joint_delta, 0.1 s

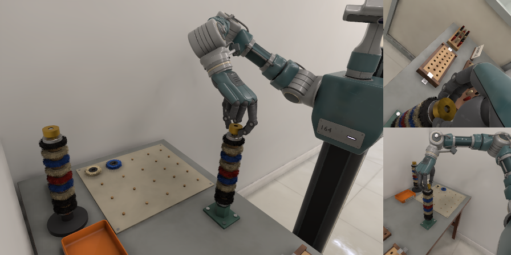R joints 135 46 -125 96 -27 69 115, 473 -105 286, -1 0 -100, -13 99 0, 25, tips 16 26 124, 24 65 125, 6 67 125, -10 43 56, -22 42 51. Torso joints 589. Base. Camera 922 235 535, -60 -68 -43, -77 64 8

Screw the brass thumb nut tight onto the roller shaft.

R501501501498501503498485t501512497i499494498m500494498r500500500l501499501 B500500500
